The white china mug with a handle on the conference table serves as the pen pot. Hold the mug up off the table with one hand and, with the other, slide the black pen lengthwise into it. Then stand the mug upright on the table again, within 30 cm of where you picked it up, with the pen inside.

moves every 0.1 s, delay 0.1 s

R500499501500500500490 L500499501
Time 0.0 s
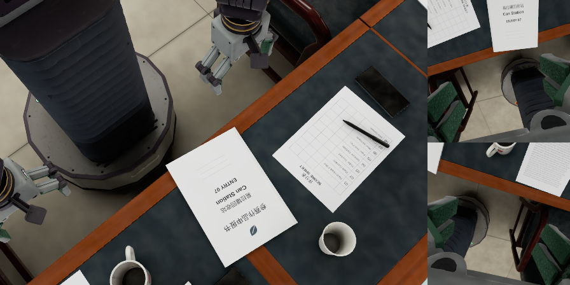C570 R419691291500600501424500435112e320647301 L510678356500600499424500435112e525637455

R504502503498501499500 L508503502
R511509507496503498475 L520509503499499499500
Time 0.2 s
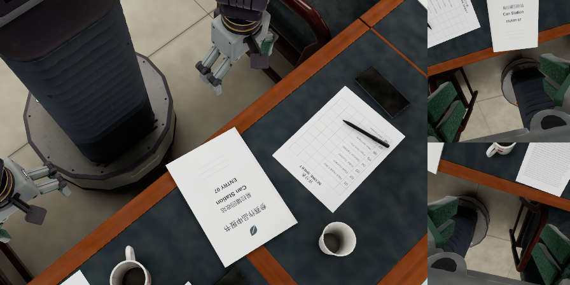C570 R419691291500600500424500435108e320647301 L511678356500600499424500435112e525637455

R517515509493504497500 L533515505499498499500
R520518510491505496478 L540519506499498499491
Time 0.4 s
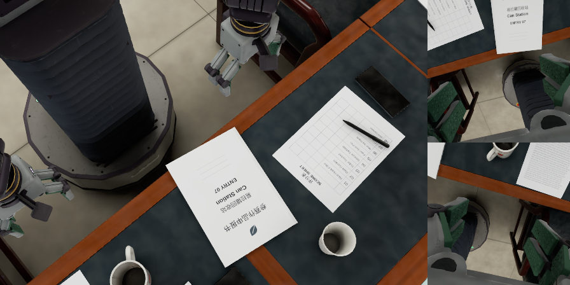C570 R422694292501600497422499437086e321648301 L516681356501600499425500434112e525638456

R521519510490506495500 L544521506498498498500
R522521510490507495483 L544522506498498498489
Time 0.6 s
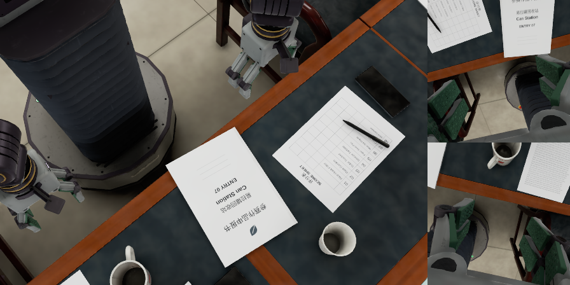C570 R427699294504599489420497441071e323648300 L526685357501600498426500433102e526641458

R520521509490507495500 L544523506498497498500
R519520508489506495500 L544524505498497498489e502508503
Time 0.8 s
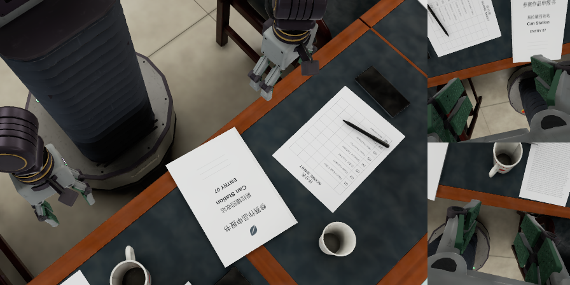C570 R432704296507598481416495446062e326649299 L536691358503600497427500432094e527644460

R517520506489506495500 L544524505498497497500
R517520505490506494500 L543524505498497497487
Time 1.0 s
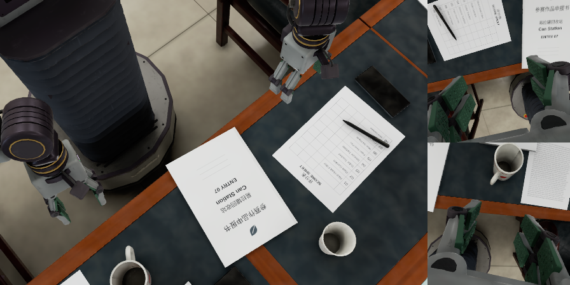C570 R436709298509596473414494450062e330649299 L546696359504600496429500430085e528646461

R515520504490507494500e519503497 L541526505498497497500
R514520503490507495500e521502497 L541528505498497497486
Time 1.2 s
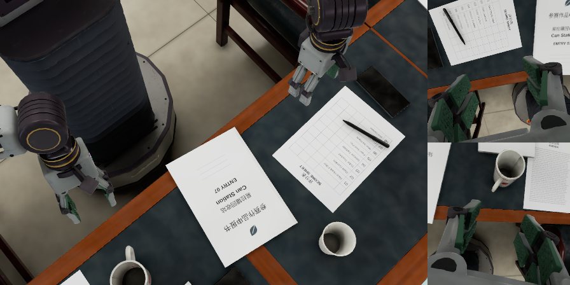C570 R440713298511593465411494455062e334650298 L555702360506600495430500428074e528648462

R512519502489506495500e523504498 L541529505498497497500
R511518500489506495500 L539530504498497497483
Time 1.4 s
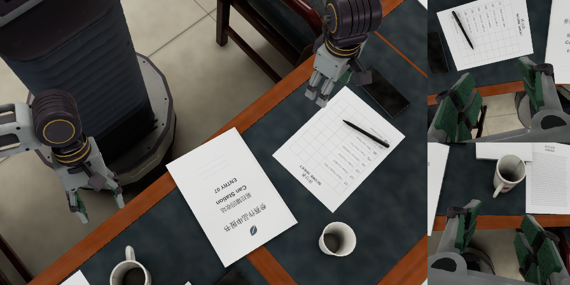C570 R443718299512590457409494460062e338650297 L564708361507600494432500427063e529650461

R510518499490506495500 L537532504498496497500
R509518498490507495500 L535533503497496496487
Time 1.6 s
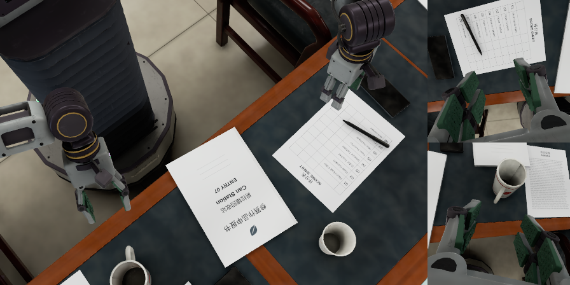C570 R445722299513585449407494465062e343652297 L573716362509599493434501425049e529653460

R507518497489507495500 L533535503497496496500
R506517496490506495500 L530538503497495496500
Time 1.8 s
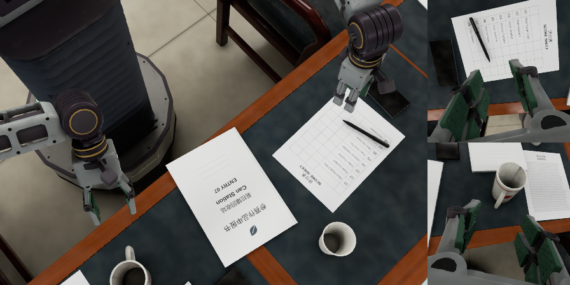C570 R448727298513581442405495471062e348653297 L581724363512599491436501423042e529657459

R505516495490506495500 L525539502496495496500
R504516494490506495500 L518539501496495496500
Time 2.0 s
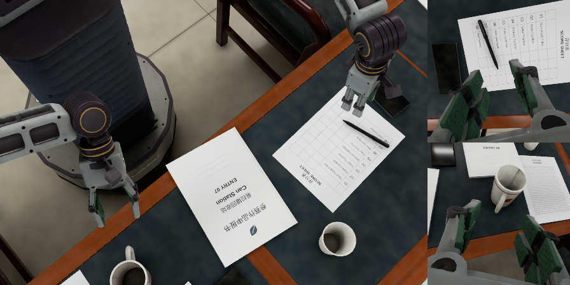C570 R449730297513575436403496475062e352655297 L588733363514598490439501421042e529661457

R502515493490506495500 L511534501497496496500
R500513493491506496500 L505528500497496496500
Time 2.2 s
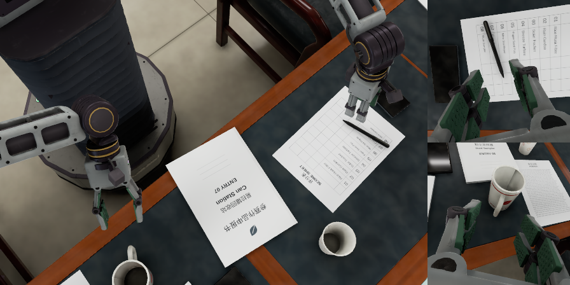C570 R450734295513570429402498480062e356658297 L592741364517598488442500419042e529665456

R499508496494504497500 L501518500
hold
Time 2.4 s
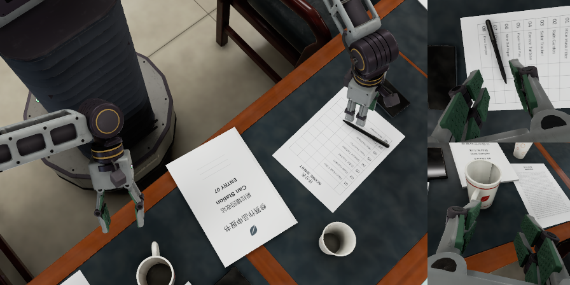C570 R450737294511565425401499484062e359660297 L593747364520597487444500417042e529667455

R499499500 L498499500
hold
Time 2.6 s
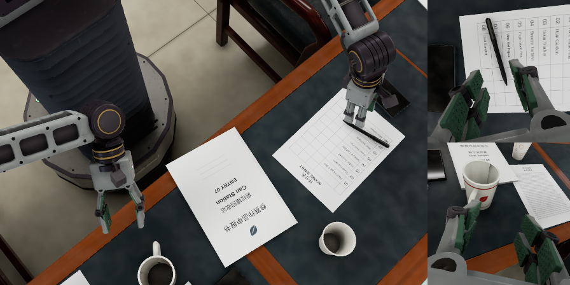C570 R451738294512564424401500485062e360661298 L593748364520597486444500417042e529668455

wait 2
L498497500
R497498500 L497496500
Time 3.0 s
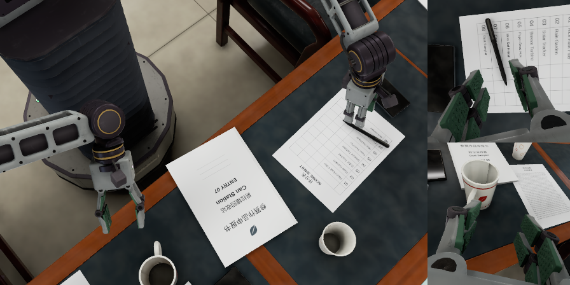C570 R451738294512564424401500485062e360661298 L593748364520597486444500417042e529668455

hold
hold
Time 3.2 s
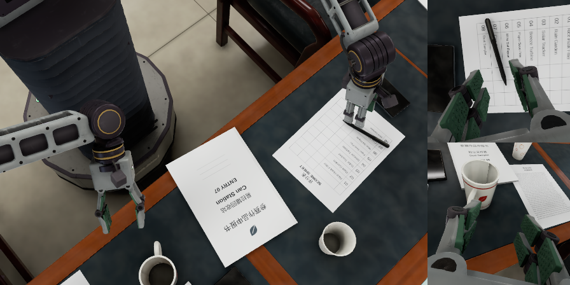C570 R451738294512564424401500485062e360661298 L593748363520597486444500417042e529668455

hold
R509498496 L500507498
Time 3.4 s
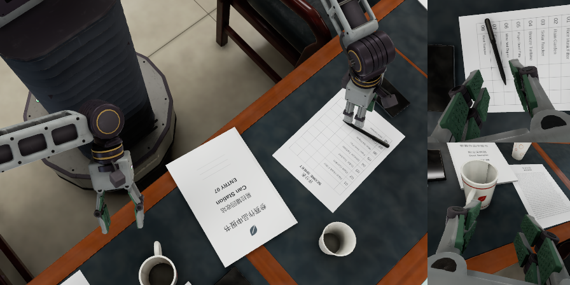C570 R450737294512564424401500485062e360661297 L593748364520597486444500417042e529668455

R521499492 L501516495
R528505489 L502519495
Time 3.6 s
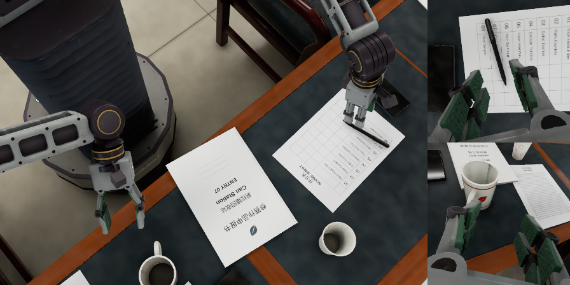C570 R452737293512564424401500485062e361661298 L593749363520597486444500417042e529669454

R530512487 L502518496
R524519488 L501514497
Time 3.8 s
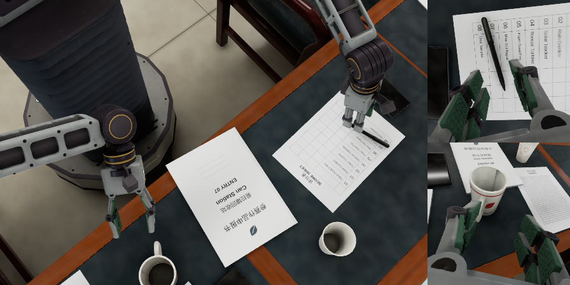C570 R458739291511564424401500485062e366662299 L594754362520597487444500417042e528671451

R517523490 L500511499
R509523492 L500508499
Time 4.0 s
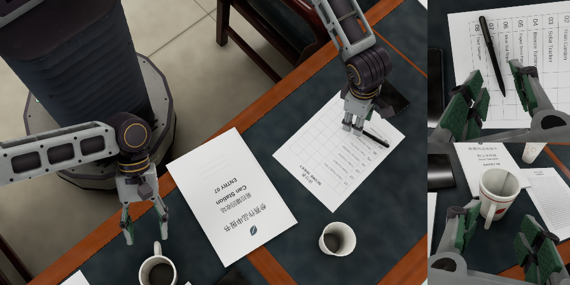C570 R464743288511564424401500485062e371664300 L595758361520597486444500417042e528673449

R503520493 L500507499
R500517493500499500500 L500505500
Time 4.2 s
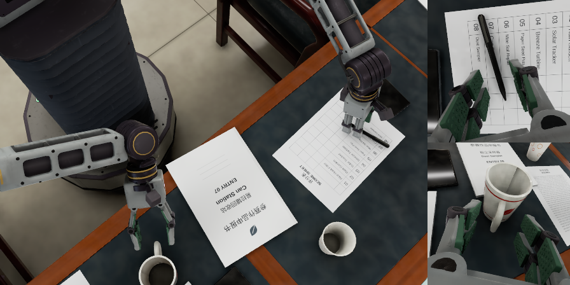C570 R467748286511564424401500485062e374667301 L595760361520597486444500417042e527675448

R500512493 L499504500
R500506497
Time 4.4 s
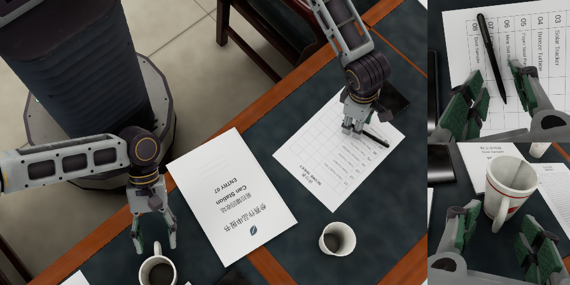C570 R467752284511564424401500485062e375669302 L595762361520597486444500417042e527676447

L498501501
R499499500
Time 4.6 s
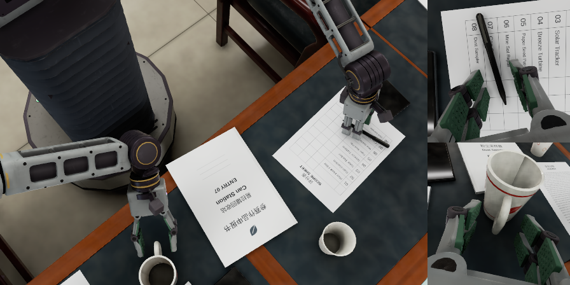C570 R467754283511564424401500485062e375670302 L595762360520597486444499417042e527676447

hold
hold
L498498501
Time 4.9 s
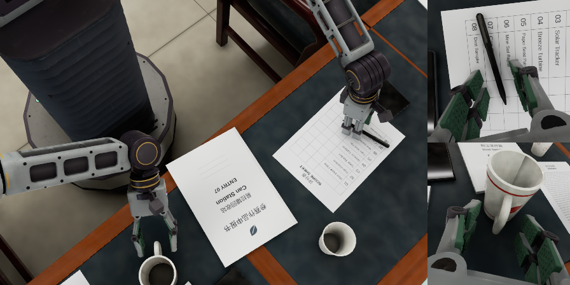C570 R467754283512564424401500485062e375670302 L595762360520597486444499417042e527676447

L498496501
L498496501
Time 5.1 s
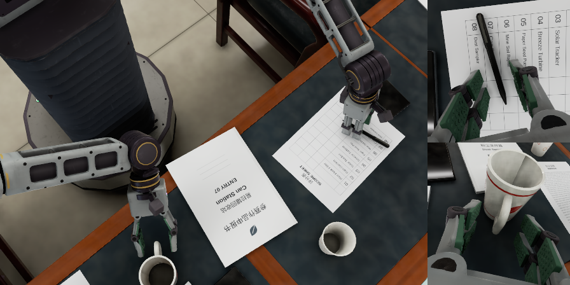C570 R467754283512564424401500485062e375670302 L595762360520597486444500417042e527676447

L498496501
hold
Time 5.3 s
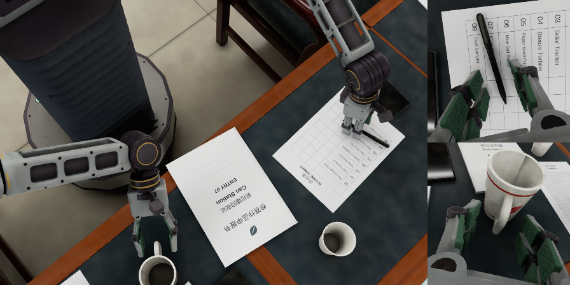C570 R467754283512564424401500485062e375670302 L595762360520597486444500417042e527676447

hold
R499499500500500500460 L498498501500499500460
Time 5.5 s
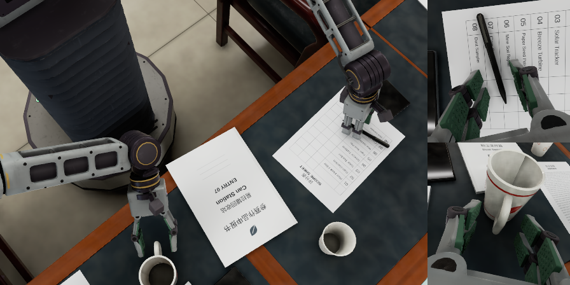C570 R467754283512564424401500485062e375670302 L595762361520597486444500417042e527676447

R499499500500500500460 L498498500500499500460
R499499500500500500460 L499498500500500500460
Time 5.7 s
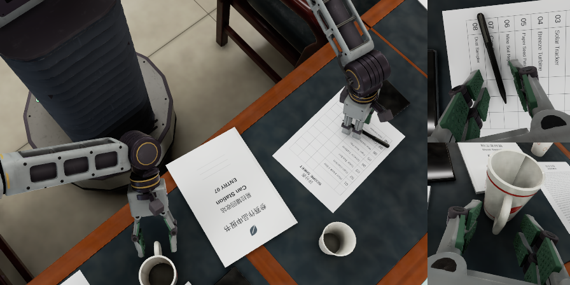C570 R467754283512564424401500485055e375670302 L595762361520597486445500417038e527676447

R498498500500500500460 L499497500500500500469
R498498501500500500472 L498497501
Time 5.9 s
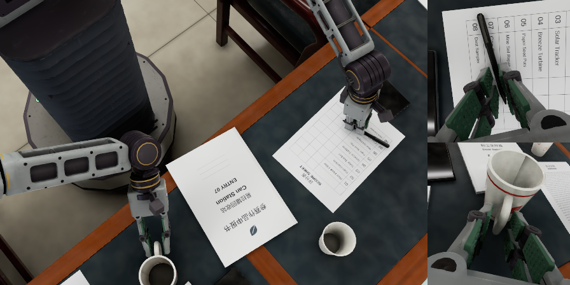C570 R467754283511564424401499485018e375670302 L595762361520597486445500417011e527676447

hold
hold
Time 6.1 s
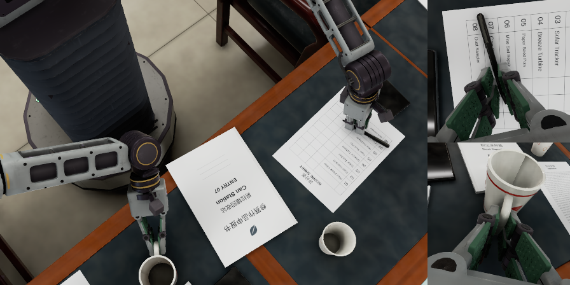C570 R467754283511564424401499485010e375670302 L595762361520597487445500417010e527676447

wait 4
L498497501
hold
hold
hold
R499492501 L498487501
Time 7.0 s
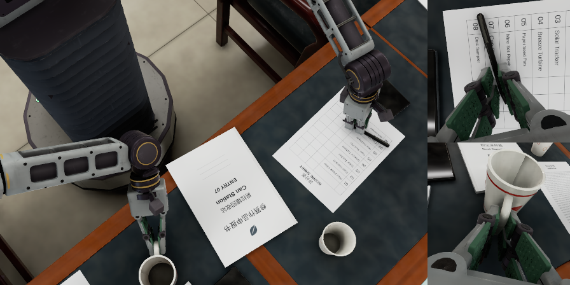C570 R467754283511564424401499485010e375670302 L595761361520597487445500417010e527675447

R499486501 L497475500e501489500
R498480500 L495463499500498504500e500484496
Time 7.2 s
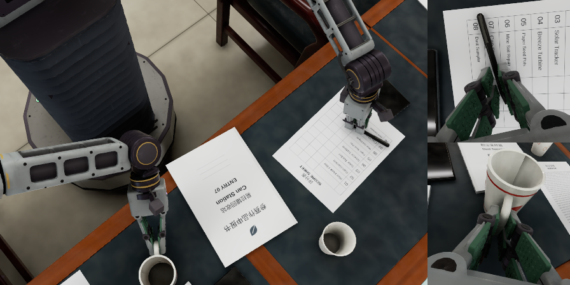C570 R467754283511564424401499484010e375670302 L595760361520597487445500416010e527675448

R498479501 L491457499501495509500
R500476502499498499500 L487451497501492513500
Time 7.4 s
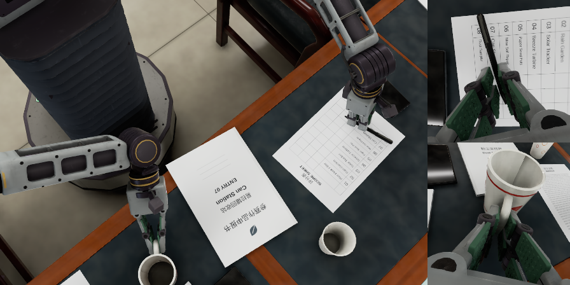C570 R467750284511565425401499484010e374668301 L595753360518597486446498416010e528670449

R501474506499496499500 L482449494502491515500
R503472512499495500500 L478449492502490516500
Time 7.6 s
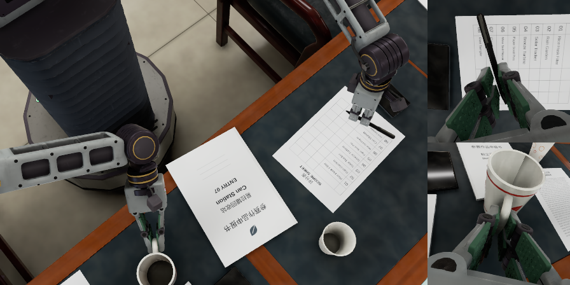C570 R468745284513564425401500483010e372666301 L592743360510599488451494413010e528667448

R506474520499495500500 L473450491501490516500
R509479527499495500500 L468453490501490517500
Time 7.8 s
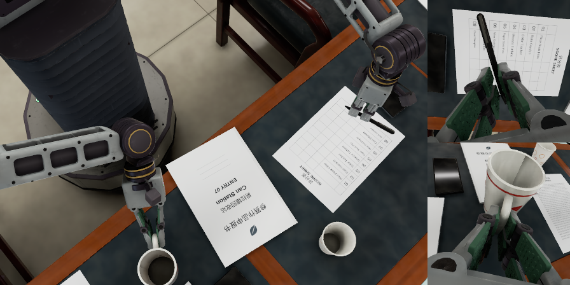C570 R468740286516564425402500480010e371663300 L588732358499599489458490410010e527664445

R511486532500495500500 L465456489502490517500
R512490533500496500500 L462460487502490517500
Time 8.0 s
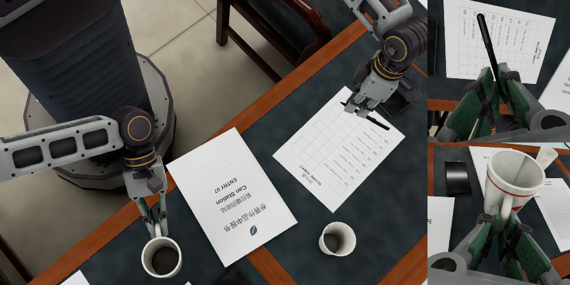C570 R470735292519564426403500476010e373661301 L582722356488599489467486407010e526661442

R512492534499497500500 L459462485501490517500
R512494534499497499500 L456465484501490517500
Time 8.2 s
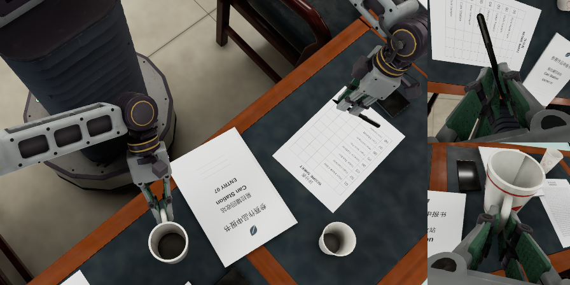C570 R473733299521565427404500473010e376660302 L574713353476597489476483404010e525659439

R511496534500497499500 L454468484501490516500
R511496534500497500500 L451471484501490516500
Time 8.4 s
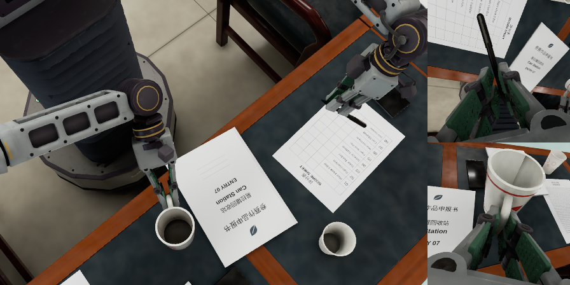C570 R476732307522564427404500471010e380660304 L566706350466593487485481403010e525657438

R511497535 L450474483501490517500
R511497534499498500500 L450477482501490517500e499502494
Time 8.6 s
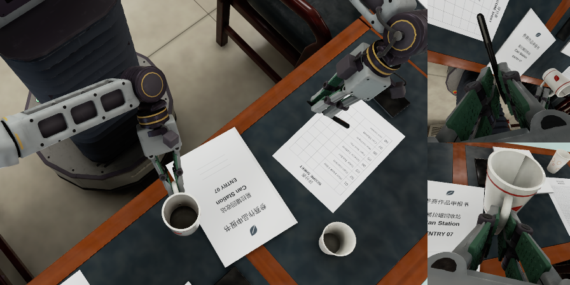C570 R479732314524565427405500469010e385660306 L556700346456589485495481402010e525657439

R511498533499498499500 L449480481501490517500e500502495
R510498529499498499500 L448483481501490516500
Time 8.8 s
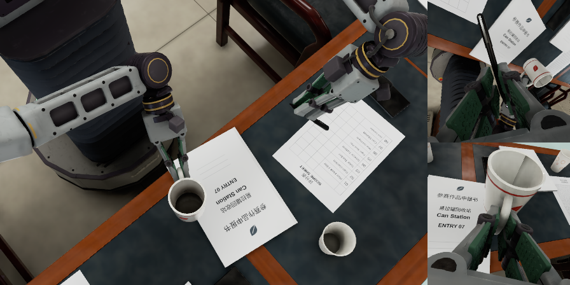C570 R482732322525564427406499467010e390661309 L545695342447583483504482402010e525657440

R509498526 L447486481501490516500
R507497522500499500500 L447489480501490517500
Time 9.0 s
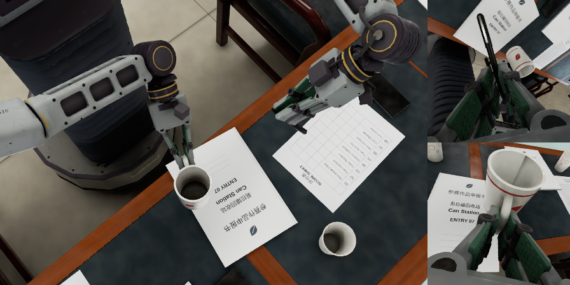C570 R484732328526564428406500466010e394662311 L535692338439576479513484402010e526658441

R505497519 L447491480501490517500
R504498516500499499500 L447494480501490517500
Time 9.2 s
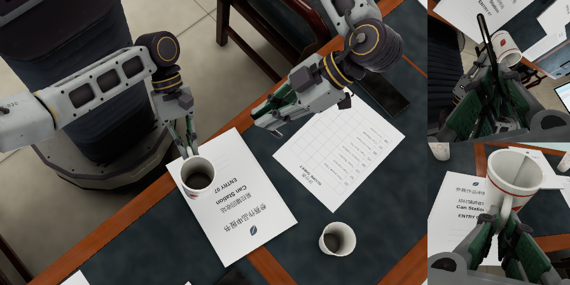C570 R486732333526564428406499465010e398662314 L524689334432569475522487403010e526660442

R503499513 L447496480501490517500e500515502
R501498507 L451499482501490516500e500515501
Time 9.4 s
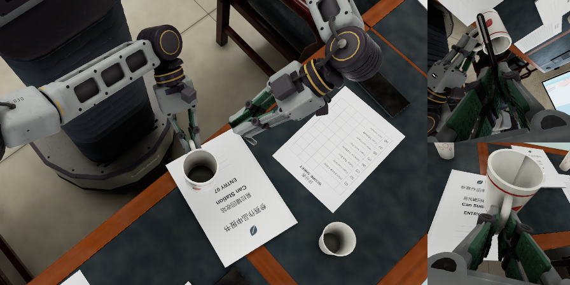C570 R487732336527564428406500465010e400662315 L513688329426560471530491405010e526663443

L456501484500491514500e500515500
R499498500 L464502486500494510500
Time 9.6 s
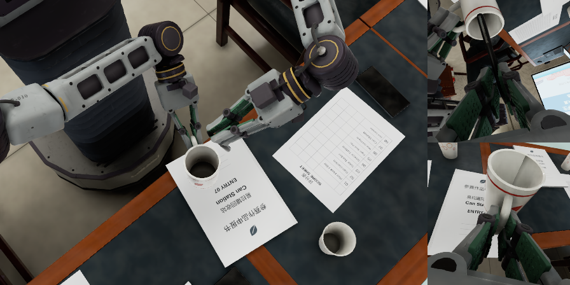C570 R488732338527564428406500465010e401663316 L502688325422552466538496407010e527666444

L472504490500497505500
L484502494
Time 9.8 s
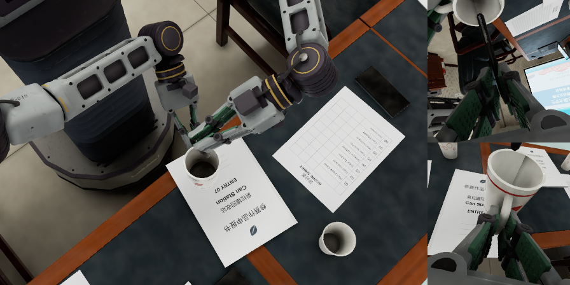C570 R488732338527564428406500465010e401663316 L494689322419546462542499409010e527668444

R499498501499500500500
hold
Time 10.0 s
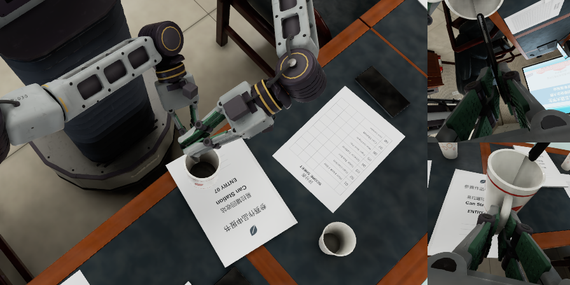C570 R488732338527564428406500465010e401663316 L491689320419544461543499410010e526669443

hold
hold
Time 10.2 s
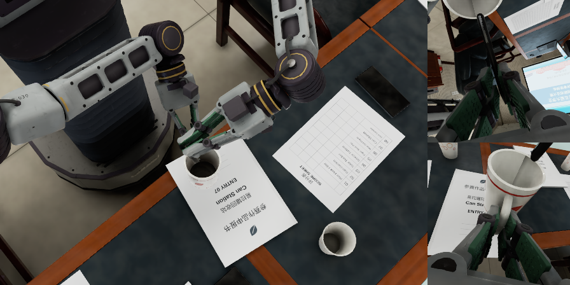C570 R488732338527564428406500465010e401663317 L491689320419544461543499410010e526669443

hold
R498498499
L498499500
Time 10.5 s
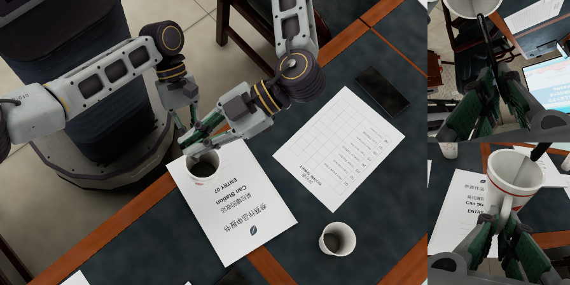C570 R488732338527564428406500465010e401663317 L491689320419544461543499410010e526669443

hold
L498499500
